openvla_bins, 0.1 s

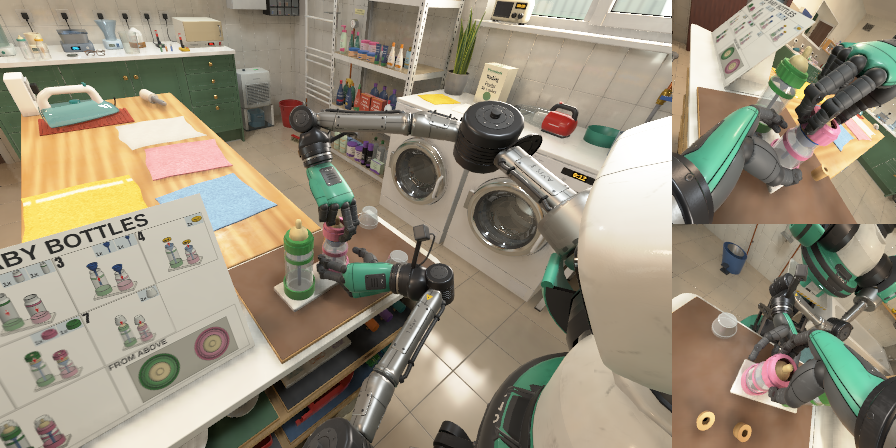R 1 5 670, -7 79 61, 57 53 -63, 51, tips 15 14 124, 24 79 125, 6 80 125, -10 43 56, -22 42 51. L 9 72 696, -45 -27 85, 89 -24 39, 70, tips 15 -5 124, 23 -89 126, 7 -90 125, -10 -41 66, -22 -39 59. Base. Camera 1420, 6 -79 -61

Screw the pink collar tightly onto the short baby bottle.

128 131 130 128 128 128 95 128 128 128 128 128 128 128 128 128 128 128 128 128 128 128 126 125 131 128 128 128 187 128 128 128 128 128 128 128 128 128 128 128 128 128 128 128 128 128 128
